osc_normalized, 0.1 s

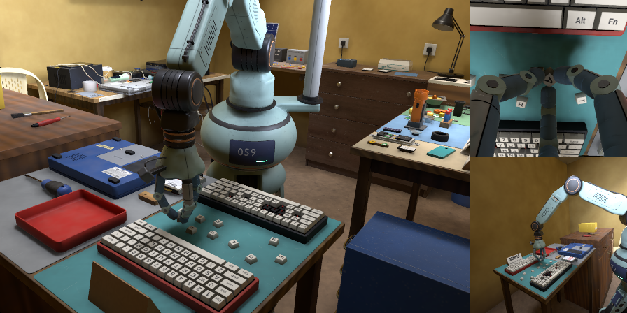R 531 -186 865, 0 1 -100, -92 -38 0, 13, tips 0 -13 146, 13 7 147, -13 7 146. Base. Camera 1238 -121 1257, -93 5 -35, 5 100 3

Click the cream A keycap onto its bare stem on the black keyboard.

[-0.002, 0.093, 0.037, 0.000, -0.010, 0.231, 1.00, 0.000, 0.000, 0.000, 0.000, 0.000, 0.000, 0.000, 0.000, 0.000, 0.000, 0.000, 0.000]
